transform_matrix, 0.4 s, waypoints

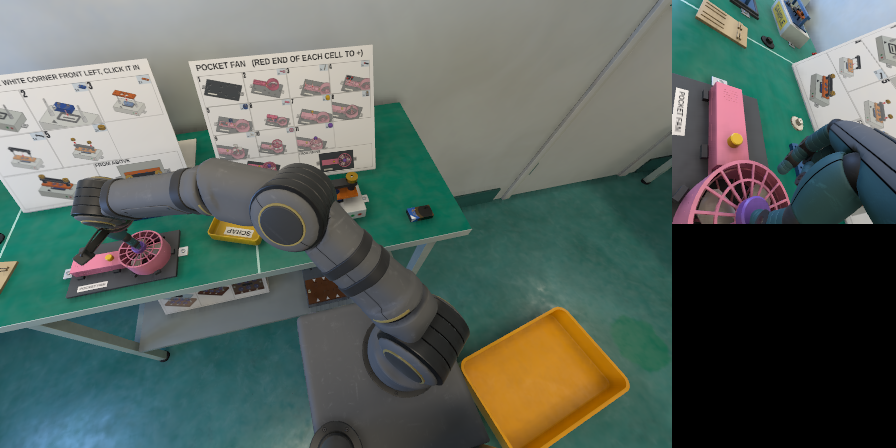R 400 507 70, -1 0 -100, 70 71 -1, 25, tips 13 13 104, 12 64 105, 6 37 62. Base. Camera 5 141 600, 52 -12 -84, -23 -97 0
matrix: -0.709 0.705 -0.008 0.400 0.705 0.710 -0.002 0.507 0.004 -0.008 -1.000 0.070; gripper: 0.025; thumb: 0.013 0.013 0.104; index: 0.012 0.064 0.105; middle: 0.006 0.037 0.062
base: 0.000 0.000 0.000

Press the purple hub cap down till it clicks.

matrix: -0.709 0.705 0.004 0.400 0.705 0.709 0.000 0.504 -0.003 0.003 -1.000 0.089; gripper: 0.018; thumb: 0.013 0.020 0.105
